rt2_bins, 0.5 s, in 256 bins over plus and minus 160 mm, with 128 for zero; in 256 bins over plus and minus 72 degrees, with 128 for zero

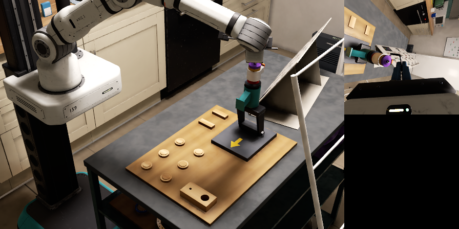R 648 328 360, -38 73 -57, -31 48 82, 4. Base. Camera 1266 -724 969, -55 60 -58, 74 67 -2

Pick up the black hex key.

0 138 128 121 131 134 125 255 128 128 128
